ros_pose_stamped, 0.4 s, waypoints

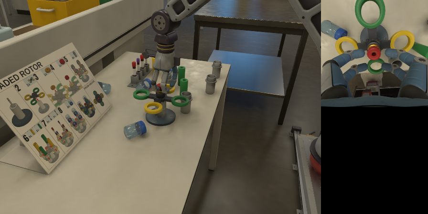R 859 -169 131, 1 0 -100, -10 -100 0, 41, tips 18 -27 130, 18 30 130, -18 24 130, -18 -24 130. Base. Camera 598 687 601, 26 -81 -52, -95 -31 0
pose: {position: {x: 0.8594, y: -0.1690, z: 0.1312}, orientation: {x: -0.999, y: 0.050, z: -0.004, w: 0.001}}
gripper: {position: 0.0408}
thumb: {thumb_x: 0.0184, thumb_y: -0.0271, thumb_z: 0.1303}
index: {index_x: 0.0184, index_y: 0.0297, index_z: 0.1303}
middle: {middle_x: -0.0184, middle_y: 0.0236, middle_z: 0.1302}
ring: {ring_x: -0.0184, ring_y: -0.0240, ring_z: 0.1304}
base: {forward: 0.0000, left: 0.0000, turn_left: 0.000}

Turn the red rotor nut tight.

pose: {position: {x: 0.8656, y: -0.1836, z: 0.1316}, orientation: {x: -0.914, y: -0.406, z: -0.003, w: -0.003}}
gripper: {position: 0.0357}
thumb: {thumb_x: 0.0184, thumb_y: -0.0262, thumb_z: 0.1304}
index: {index_x: 0.0184, index_y: 0.0259, index_z: 0.1302}
middle: {middle_x: -0.0184, middle_y: 0.0240, middle_z: 0.1302}
ring: {ring_x: -0.0184, ring_y: -0.0252, ring_z: 0.1303}
base: {forward: 0.0000, left: 0.0001, turn_left: 0.000}
